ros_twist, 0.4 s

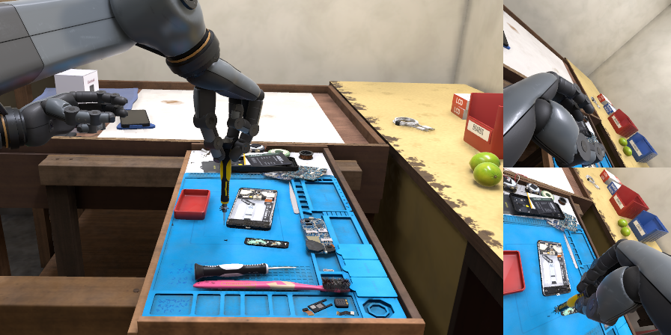R 672 -173 144, 1 -2 -100, 95 32 1, 4, tips 17 35 123, 24 57 125, 6 54 125, -14 43 56. L 549 22 159, 89 -45 -2, -45 -89 -5, 43, tips 17 -17 124, 26 -76 125, 6 -76 125, -13 -40 67. Camera 451 -746 353, 39 85 -36, 91 -40 3

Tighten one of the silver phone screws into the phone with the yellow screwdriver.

right_twist: {linear: {x: 0.076, y: -0.048, z: -0.011}, angular: {x: -0.01, y: -0.01, z: 1.51}}
right_gripper: {position: 0.000}
right_thumb: {thumb_x: 0.000, thumb_y: 0.000, thumb_z: 0.000}
right_index: {index_x: 0.000, index_y: 0.000, index_z: 0.000}
right_middle: {middle_x: 0.000, middle_y: 0.000, middle_z: 0.000}
right_ring: {ring_x: 0.000, ring_y: 0.000, ring_z: 0.000}
left_twist: {linear: {x: 0.000, y: 0.000, z: 0.000}, angular: {x: 0.00, y: 0.00, z: 0.00}}
left_gripper: {position: 0.043}
left_thumb: {thumb_x: 0.000, thumb_y: 0.000, thumb_z: 0.000}
left_index: {index_x: 0.000, index_y: 0.000, index_z: 0.000}
left_middle: {middle_x: 0.000, middle_y: 0.000, middle_z: 0.000}
left_ring: {ring_x: 0.000, ring_y: 0.000, ring_z: 0.000}
